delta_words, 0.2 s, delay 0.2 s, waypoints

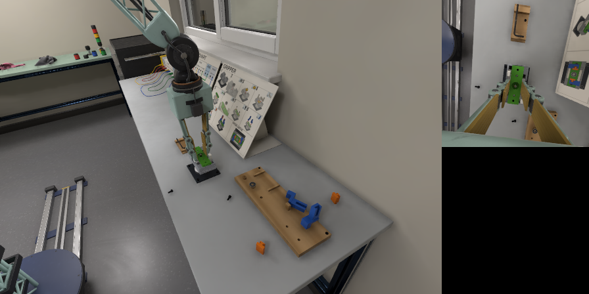R -114 465 629, 1 100 0, 89 -1 45, 33. Base. Camera 557, -5 58 81, 100 8 0

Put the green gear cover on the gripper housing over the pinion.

R right 0 tipleft 1 open 7 B500499500
